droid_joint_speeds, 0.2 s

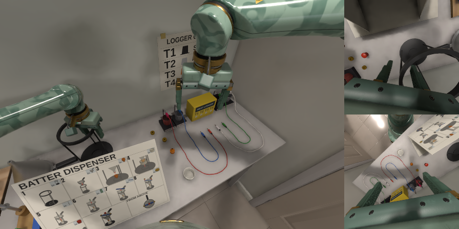R joints 116 26 -104 105 -99 98 -135, 403 -82 1258, 0 0 -100, 0 100 0, 110. L joints 63 56 -73 96 105 -101 -116, 447 327 1045, -1 -1 -100, 8 100 -1, 48. Torso joints 501. Base. Head 0 47. Camera 104 0 1538, 68 0 -73, -1 -100 0

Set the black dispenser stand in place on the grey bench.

[0.00, 0.00, 0.00, 0.00, 0.00, 0.00, 0.00, 0.00, 0.01, -0.01, 0.00, -0.02, 0.01, -0.01, -0.01, 0.93, 0.000, 0.000, 0.000, 0.00, 0.00, 0.00]
